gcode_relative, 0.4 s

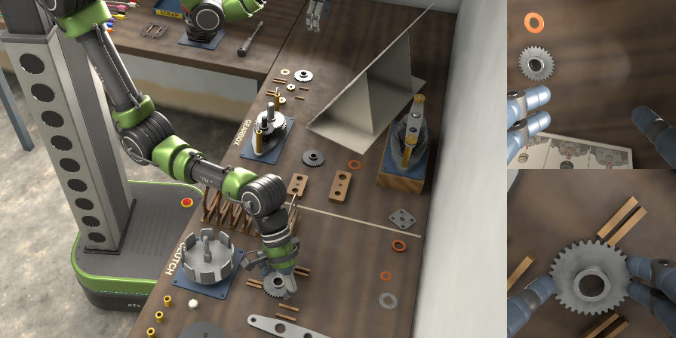R 537 -555 837, -1 1 -100, -56 83 2, 58, tips 0 -39 145, 12 36 146, -12 37 146. L 619 316 978, 0 0 -100, 42 91 0, 67, tips 0 43 145, 12 -42 147, -12 -42 147. Base. Camera 548 -1189 1863, -7 69 -72, 100 9 -1

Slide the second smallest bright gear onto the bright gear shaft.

T1 G91 G1 X-0.1 Y0.3 Z9.4 A0.0 B0.0 C0.0 S31.6
T1 M100 (thumb) 0.0 10.7 -5.4
T1 M100 (index) 0.0 -11.3 -2.9
T1 M100 (middle) 0.0 -10.1 -3.5
T2 G91 G1 X-0.2 Y0.4 Z0.0 A0.0 B0.0 C0.0 S67.3
